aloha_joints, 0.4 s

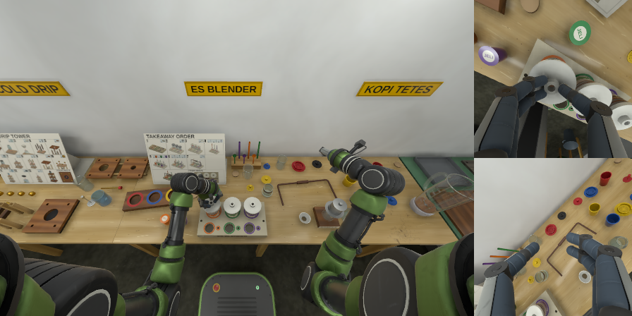R joints 29 2 140 44 -86 109, 521 -366 367, 64 -25 -73, -59 -77 -26, 42, tips 0 -30 146, 12 29 147, -12 29 147. L joints -7 -4 118 33 -90 129, 447 116 142, 0 0 -100, 42 -91 0, 16, tips 0 16 145, 12 -17 147, -12 -16 146. Torso joints 676. Base. Head 0 52. Camera 108 -1 896, 62 0 -78, 0 -100 0
[-0.119, -0.075, 2.063, 0.579, -1.572, 2.252, 0.13, 0.000, 0.016, 0.145, 0.012, -0.017, 0.147, -0.012, -0.016, 0.146, 0.513, 0.041, 2.440, 0.765, -1.509, 1.897, 0.33, 0.000, -0.030, 0.146, 0.012, 0.029, 0.147, -0.012, 0.029, 0.147, 0.676, 0.000, 0.000, 0.000, -0.001, 0.901]

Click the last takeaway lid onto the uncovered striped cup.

[-0.119, -0.085, 2.036, 0.579, -1.540, 2.231, 0.01, 0.000, 0.009, 0.143, 0.012, -0.008, 0.144, -0.012, -0.010, 0.144, 0.513, 0.041, 2.440, 0.765, -1.509, 1.897, 0.33, 0.000, -0.030, 0.146, 0.012, 0.029, 0.147, -0.012, 0.029, 0.147, 0.676, 0.000, 0.000, 0.000, -0.001, 0.901]
